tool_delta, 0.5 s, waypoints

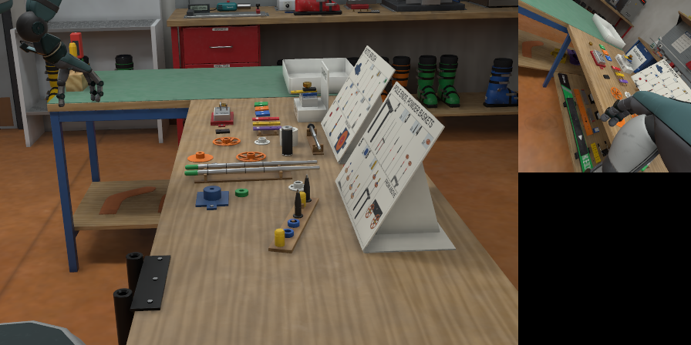R -499 426 1851, -2 100 1, 77 1 64, 84, tips 15 -3 124, 24 93 126, 6 97 125. Base. Camera 631, -1 33 94, 100 2 0

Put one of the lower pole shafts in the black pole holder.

R462536509508513535458t500524500i500478500m500478500
